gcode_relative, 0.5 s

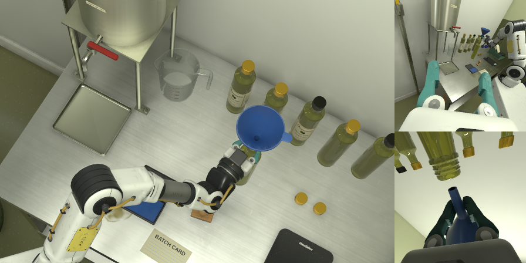R 243 -727 1234, 54 -84 5, 84 54 -3, 10. L 453 125 1342, 9 -99 -14, -100 -9 1, 72. Camera -188 -330 2748, 30 -16 -94, -29 -95 7

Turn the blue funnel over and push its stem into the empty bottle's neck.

T1 G91 G1 X-0.3 Y-4.2 Z-1.1 A0.7 B-1.3 C-0.2 S0.0
